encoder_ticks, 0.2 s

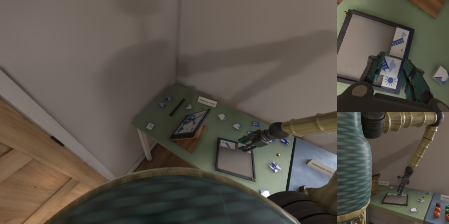R joints 139 67 -17 114 -46 -15 -81, 463 -533 69, 15 35 -92, 91 -41 -1, 49. Torso joints 820. Camera 126 -16 884, 63 -8 -77, -12 -99 0
3628,2811,1854,3342,1523,1879,1129,49,820

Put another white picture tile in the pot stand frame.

3622,2808,1857,3343,1522,1884,1132,43,820
